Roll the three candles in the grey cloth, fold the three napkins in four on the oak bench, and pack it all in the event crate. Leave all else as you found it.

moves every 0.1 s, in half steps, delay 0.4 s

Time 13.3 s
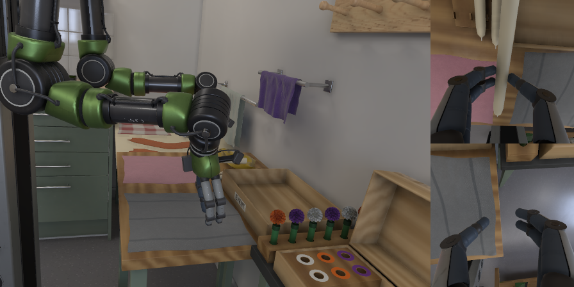C516 R505587418519598497530491405045t500469646i512531646m488531646e415528416 L503590513506600501525500403017t500516644i512483646m488483646e411529522

L464512399
L467516396
L467522396
L470526400
L473530406
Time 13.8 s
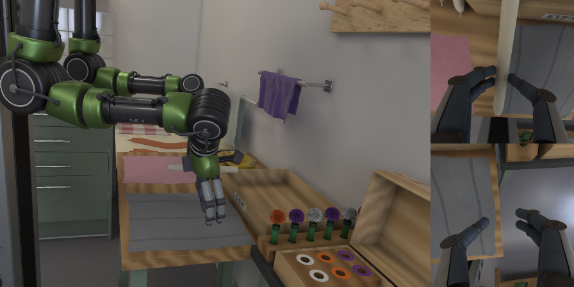C516 R505587418519598497530491405045t500469646i512531646m488531646e415528416 L495591491506600502525500403017t500516644i512483646m488483646e402529522

L476534414
L481540429
L485544444
L490544460
L494538474
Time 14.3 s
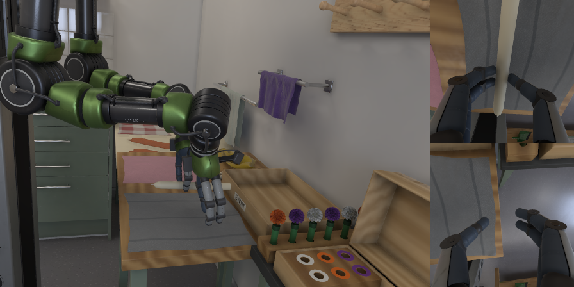C516 R505587417519598497530491405045t500469646i512531646m488531646e415528416 L488597469506600502525500403017t500516644i512483646m488483646e403529522

L496524486
L496510495
hold
hold
hold
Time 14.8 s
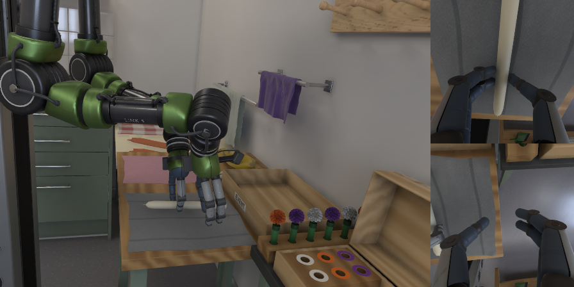C516 R505587417519598497530491405045t500469646i512531646m488531646e415528416 L486606459506600502525500403017t500516644i512483646m488483646e407529520

hold
L499500502
hold
L497504501501500498500
L497504501
L497508501
L497508501500500496500
L498508499
